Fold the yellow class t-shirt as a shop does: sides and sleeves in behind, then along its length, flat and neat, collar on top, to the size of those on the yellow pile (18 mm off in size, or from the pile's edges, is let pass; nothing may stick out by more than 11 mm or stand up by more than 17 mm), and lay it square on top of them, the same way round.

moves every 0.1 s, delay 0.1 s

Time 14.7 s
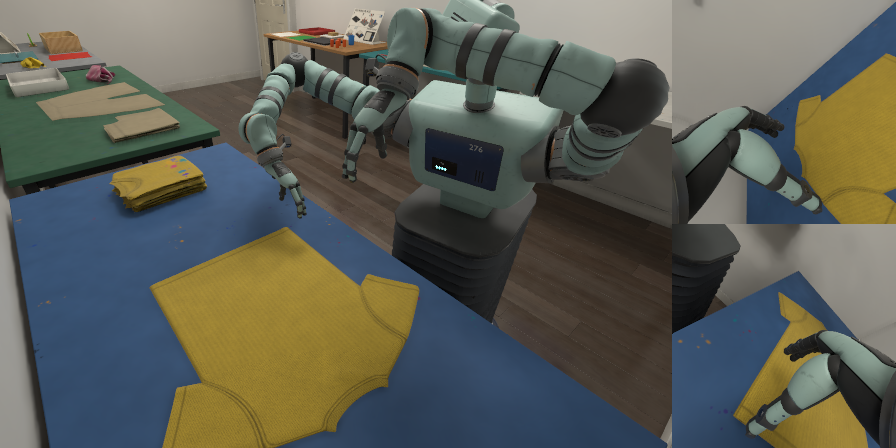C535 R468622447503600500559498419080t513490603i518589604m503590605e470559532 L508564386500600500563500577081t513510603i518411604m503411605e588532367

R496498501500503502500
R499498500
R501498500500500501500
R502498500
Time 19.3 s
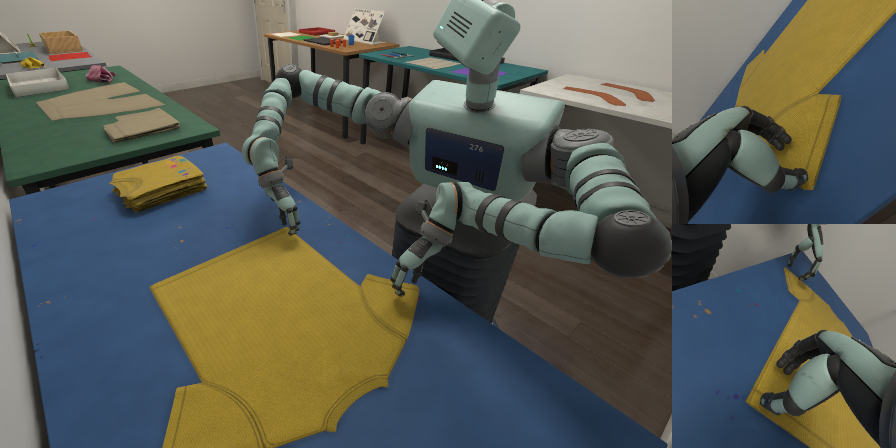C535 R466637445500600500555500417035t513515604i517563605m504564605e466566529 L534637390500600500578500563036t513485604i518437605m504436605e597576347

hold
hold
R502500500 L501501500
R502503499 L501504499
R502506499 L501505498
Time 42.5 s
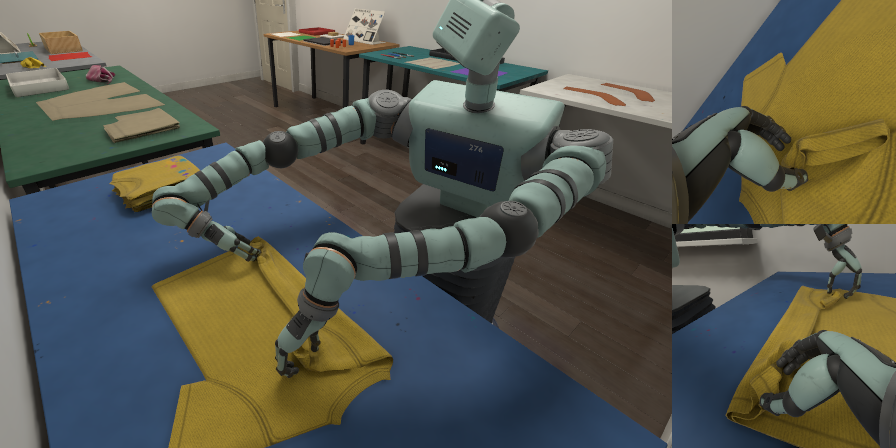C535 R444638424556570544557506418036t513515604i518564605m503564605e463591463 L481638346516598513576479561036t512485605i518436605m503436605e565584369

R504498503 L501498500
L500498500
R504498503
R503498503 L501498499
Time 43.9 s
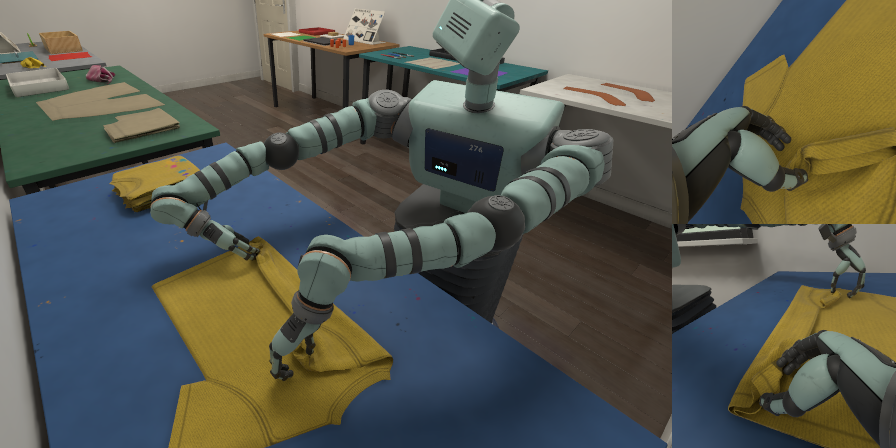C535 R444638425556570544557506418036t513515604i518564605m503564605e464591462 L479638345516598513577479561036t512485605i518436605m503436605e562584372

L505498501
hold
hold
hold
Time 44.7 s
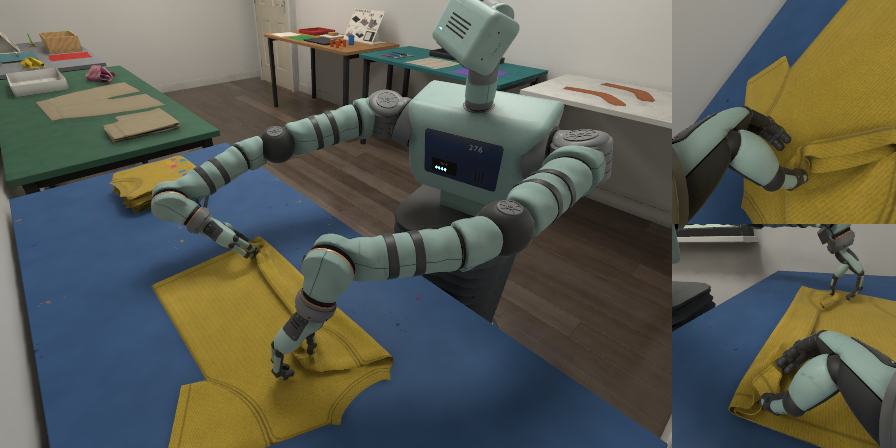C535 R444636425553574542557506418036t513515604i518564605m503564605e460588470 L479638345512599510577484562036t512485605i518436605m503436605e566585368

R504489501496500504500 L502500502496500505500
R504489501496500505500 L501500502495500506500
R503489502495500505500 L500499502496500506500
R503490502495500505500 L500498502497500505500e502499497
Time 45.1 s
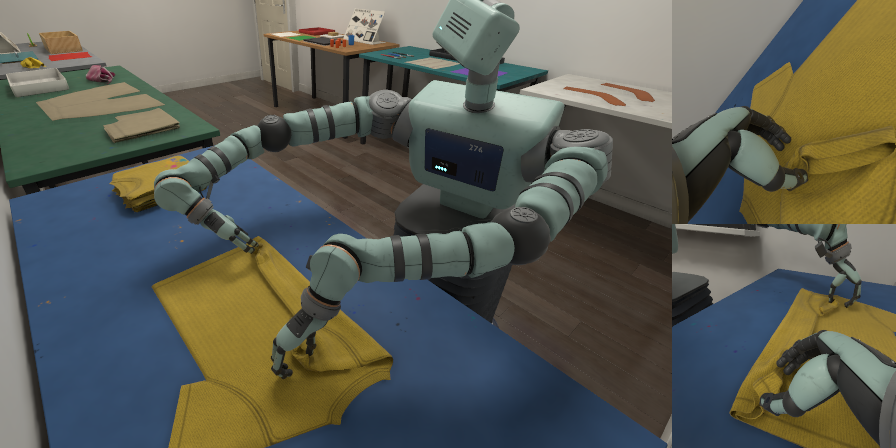C535 R444632425547580537557505418036t513515604i518564605m503564605e458584478 L478638346504600503578495562036t512485605i518436605m503436605e570586364

R503491501495500506500 L498498501497500504500
R503492501495500506500 L496498501497500504500
R503495501494500507500t500505500i500498500m500498500 L494498501497500504500
R504497502493501508500t500502500 L493498500497500504500
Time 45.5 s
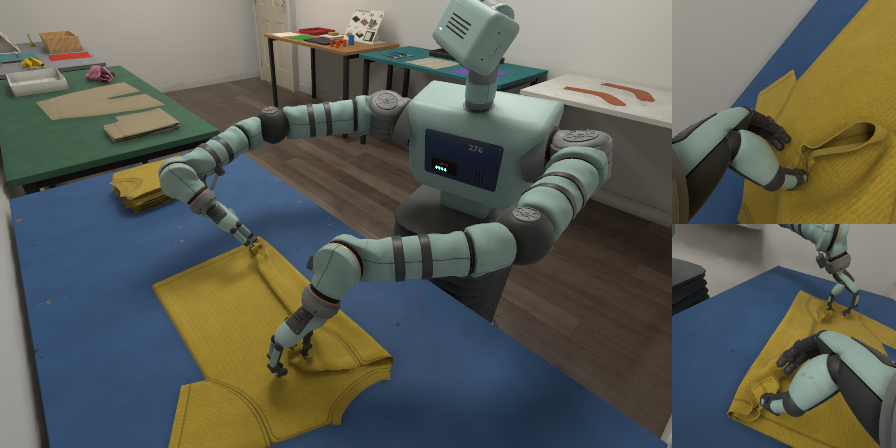C535 R444630425540586532557504418036t513515604i518564605m503564605e457583484 L476638346499600499578502563036t512485605i518436605m503436605e570585364

R504497503493501509500t500505500i500497500 L491497499497500504500
R504497504492500510500t501512498i500493499m500496499 L490497498497500504500
R505497505492500510500t500499500i500499500m500499500 L489498498497500504500
R506498506492500509500t500506499i500495499m500496499 L490498498497500504500
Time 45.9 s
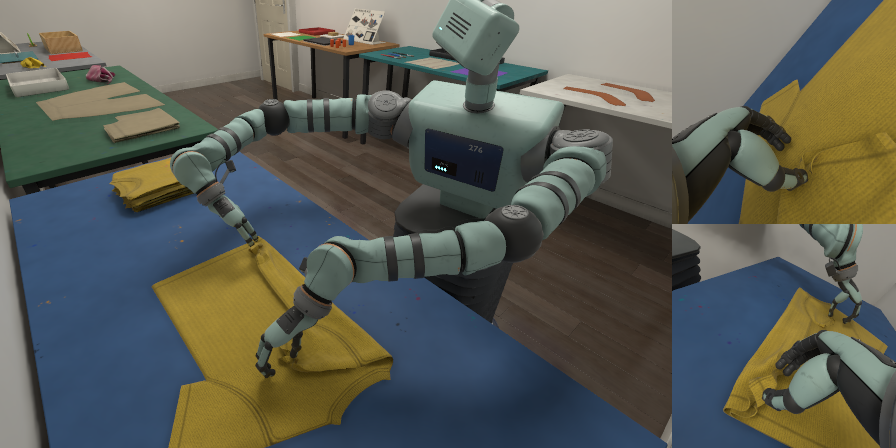C535 R445630426525595520555503417023t514523603i518558605m503560605e456580497 L470638345492600494578510562036t512485605i518436605m503436605e566586368

R507499506492500509500t499497501i500500501m500499500 L490497498497500504500
R508498506492500509500t500502500i500499500 L490497498496500504500
R508498507492500509500t501511498i500493499m500497500 L492497498496500504500
R508499508493500509500t500501501i500497501m500496501 L493497499497500504500
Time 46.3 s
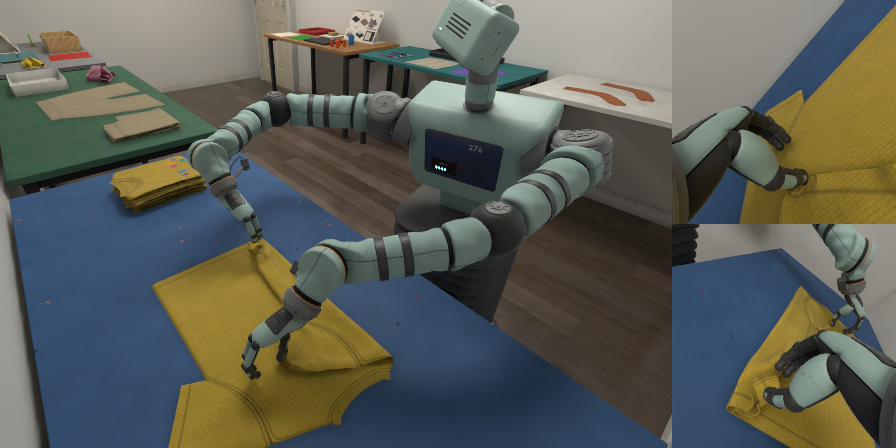C535 R447630428511599508555501417021t513524604i518557605m503559605e457578508 L465637343487599489577517561036t512485605i518436605m503436605e562587373

R509499508493500509500t500503500i500497500m500499500 L494496499498500503500
R508499508493500508500t499496502i500501501m500499501 L496495499498500502500
R508499508494500507500t499500500i500498500m500499500 L497492500
R508499508494500507500t500506499i500495499m500497500 L497488499
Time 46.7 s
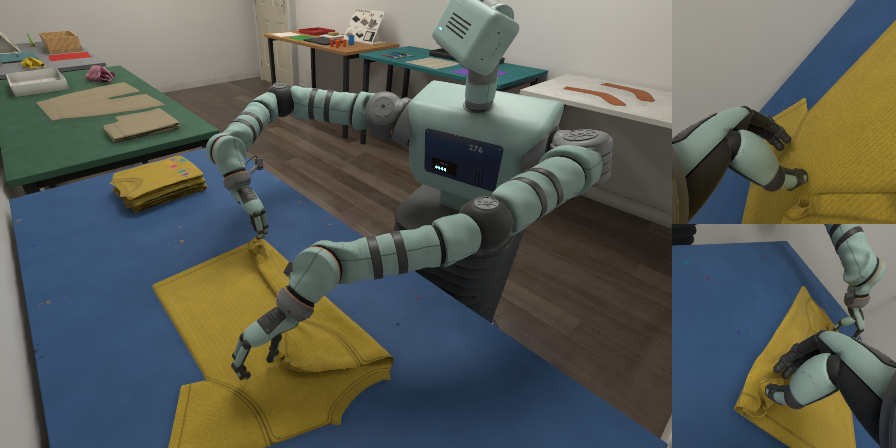C535 R449631431499600499555500416017t513525604i518554605m503557605e459575516 L462636342484598487577521561036t512485605i518436605m503436605e560587376

R507499508495500507500t500501500i500499500m500499500 L498486500
R506500507495500506500t500505499i500497499m500498499 L499487501
R506500506496500505500t500498501i500502501m500498500 L500487500
R506500505497500504500 L501489500
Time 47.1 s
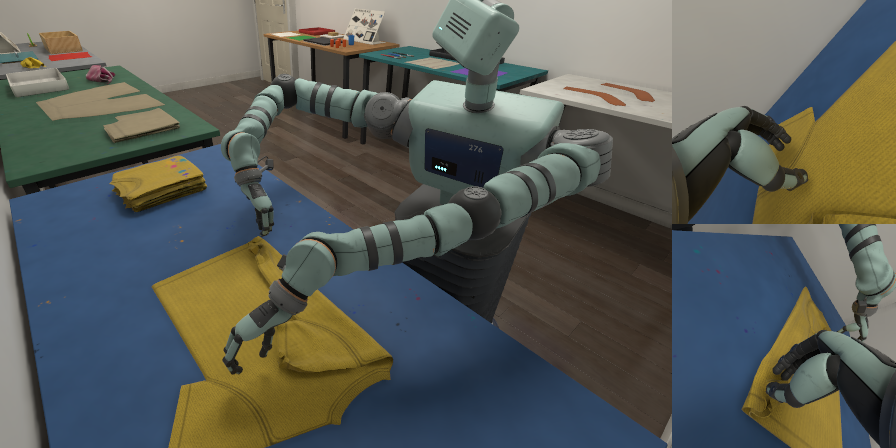C535 R452631434488599491555499416011t513529604i518551605m504554605e463570524 L459631342484598487577521561036t512485605i518436605m503436605e556585382

R504499503498499502500t500497501 L503493500
L503496502
R502498500500500500500
L504498501
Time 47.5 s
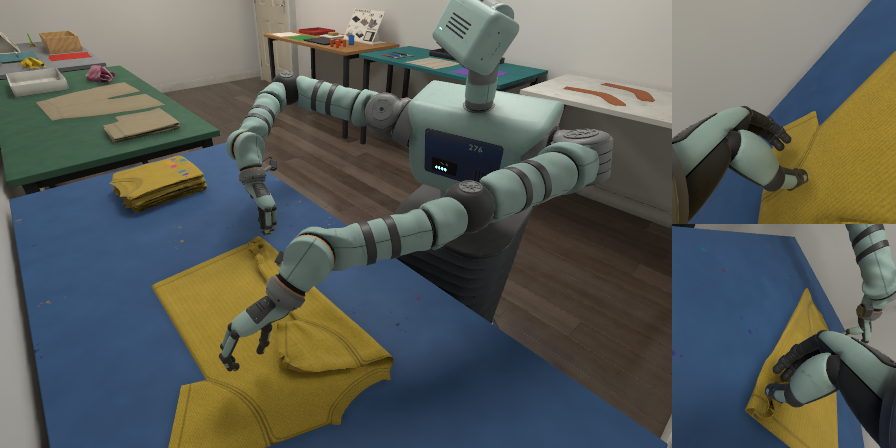C535 R452631435487599489555498417014t513526605i518553606m504553605e464569525 L459629342484598487576521561036t512485605i518436605m503436605e554584385

hold
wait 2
R500498500
R499499499
hold
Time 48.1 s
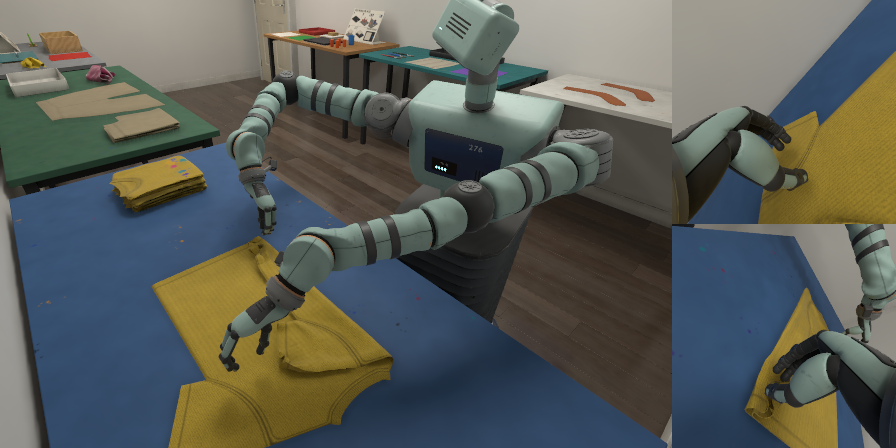C535 R452631434487599489555498417014t513526605i518553606m504553605e463570525 L459629342484598487576521561036t512485605i518436605m503436605e555584385

hold
hold
R504501498 L505497502
R506505495501500499500 L505496501
R506507495501500498500 L505495500
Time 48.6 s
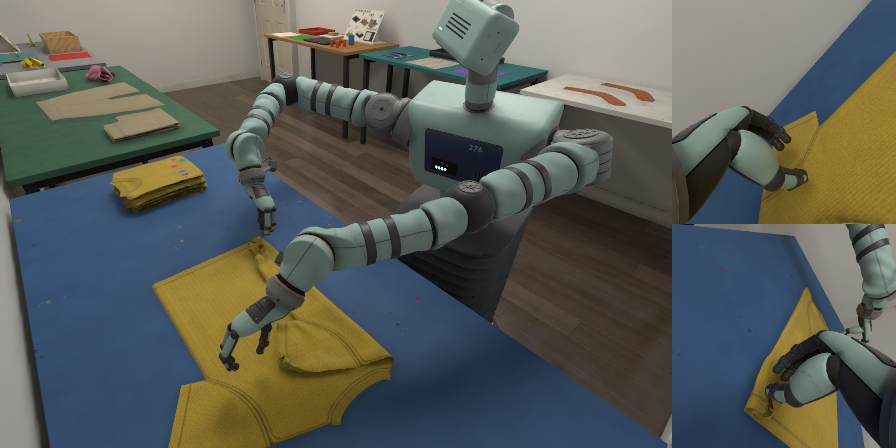C535 R453632434487599490555498417014t513526605i518553606m504553605e463571524 L459629342484598487576521561036t512485605i518436605m503436605e555584383

R505507495501500498500 L505495501501500500500
R505505496501500499500 L505495501
R505504497502500499500 L506495500
R504503498 L506494500
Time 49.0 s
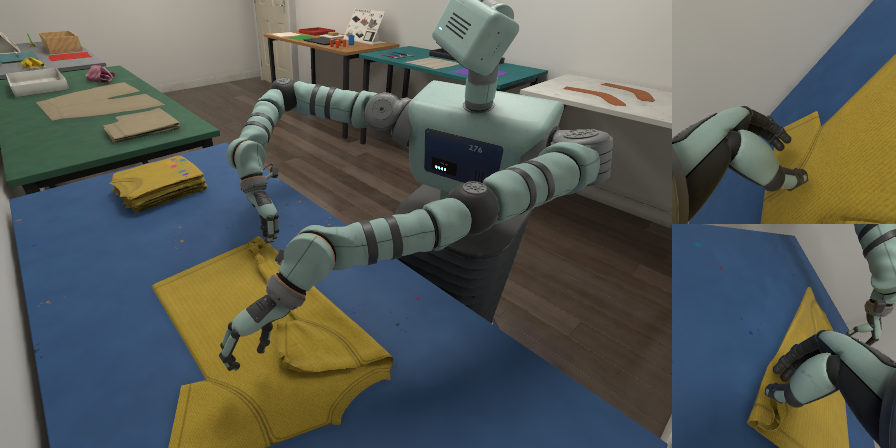C535 R454636432490599492555499417014t513526605i518553606m504553605e461574521 L459628341484598488576520561036t512485605i518436605m503436605e556583381

R503502498501500499500 L506494500
R502501498501500498500 L505494500500500499500
R500501499 L505494500
R498500500 L505494501
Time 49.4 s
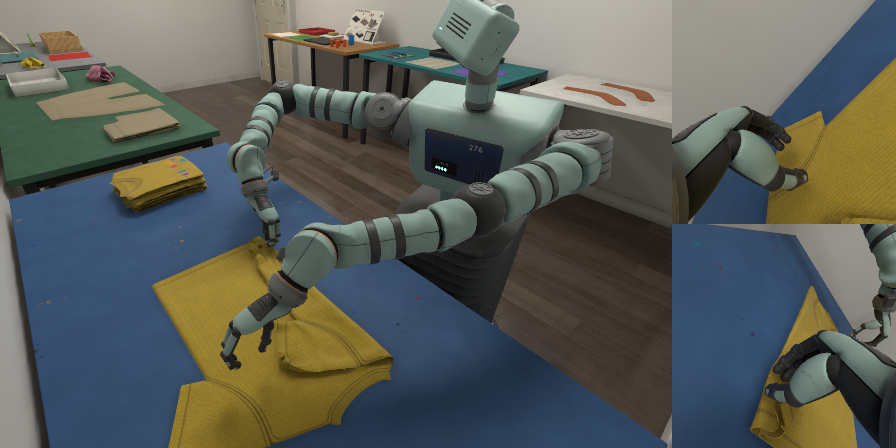C535 R455638431492599493555499417014t513526605i518553606m504553605e461576520 L460626341485598488577520561036t512485605i518436605m503436605e557582380

R497499498 L506494500
R495499497500500500500 L506494500501500500500
R493500497 L506493500
R491499497 L505493500
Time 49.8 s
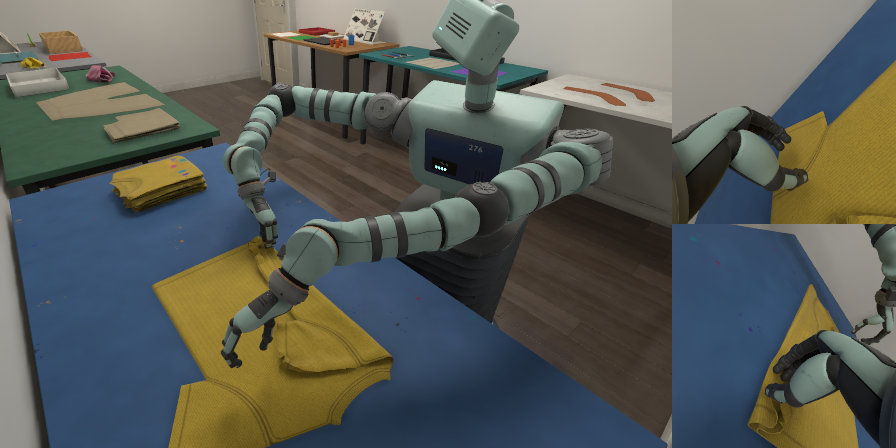C535 R453638430493600493555499417014t513526605i518553606m504553605e460577518 L461624340485598488577519561036t512485605i518436605m503436605e558581378

R491499497501500500500 L505493500
R491499497 L506493500500500499500
R491498496500500500500 L506493499
R492498497 L506493499501500500500
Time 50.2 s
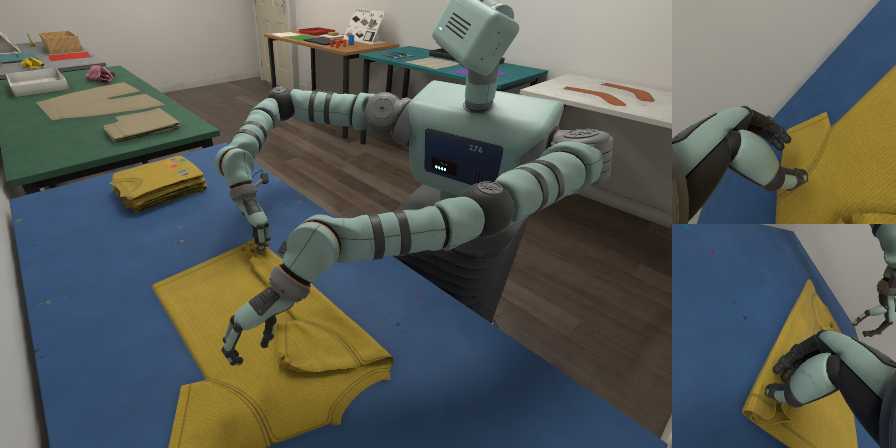C535 R448639428493600494555499417014t513526605i518553606m504553605e459579516 L462622339486598488577518561036t512485605i518436605m503436605e559580376

R492499497 L506493500501500500500
R491499497 L505493500
R491498498501500500500 L505493500
R491498498 L505493499500500499500
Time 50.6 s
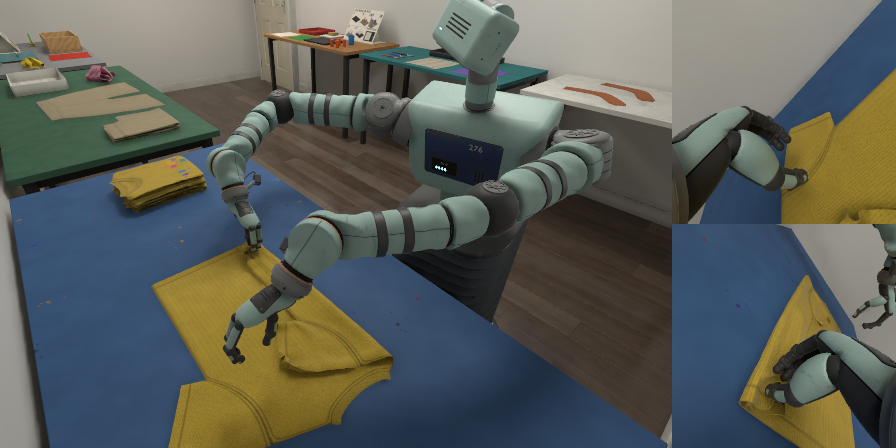C535 R443639427494600495555499417014t513526605i518553606m504553605e458580513 L463620339486598489577518561036t512485605i518436605m503436605e560579375

R491498498 L506493499
R491498498500500500500 L506493500501500500500
R491498498500500499500 L505493500501500500500
R490498498 L505494500
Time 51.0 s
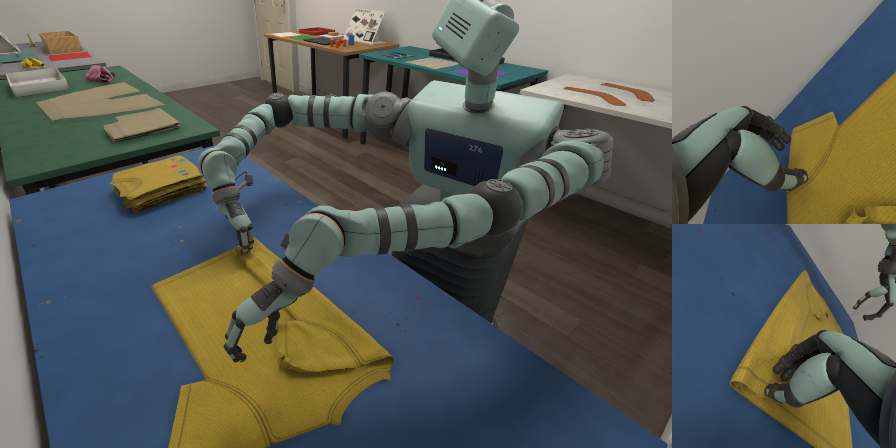C535 R439639426495600495556499417014t513526605i518553606m504553605e458582510 L464617338487599490577516562036t512485605i518436605m503436605e561578374

R490499498 L505494500
R491498498501501500500 L505494500
R491498498 L505493499
R492498498 L505493499501500499500
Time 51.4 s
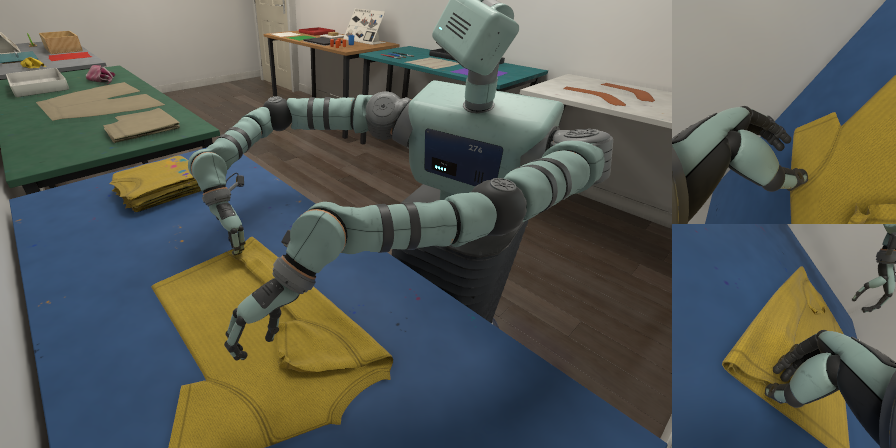C535 R434639425496600496555499416014t513526605i518553606m504553605e457583506 L465616337487599490577516562036t512485605i518436605m503436605e562577373

R492498498500500500500 L505494500
R491498499 L505495501
R492498499 L505495500
R493495499501500499500 L504495500
